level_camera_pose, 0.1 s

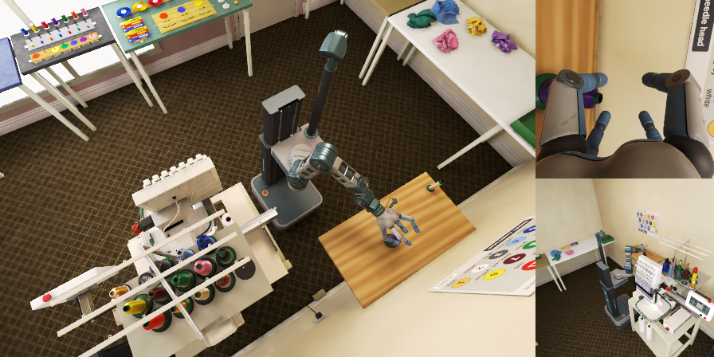R 638 1181 202, 74 24 -63, -33 -69 -65, 82, tips 0 -51 158, 51 0 158, 0 51 157, -51 0 157. Base. Camera 1338, 1 93 38, 100 -1 0
R660795300574524437467431435082t500500500i500500500m500500500r500500500 B500500500

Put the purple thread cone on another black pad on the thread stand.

R659801300574524437467431435083
